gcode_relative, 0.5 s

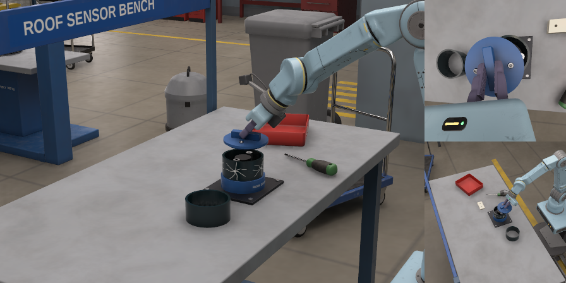R 574 22 164, 64 10 -76, 17 -99 1, 15. Camera -229 1456 681, 51 -80 -31, -85 -53 -1

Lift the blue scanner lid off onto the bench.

G91 G1 X-77.1 Y91.0 Z-24.8 A-0.1 B-0.1 C29.3 S0.1
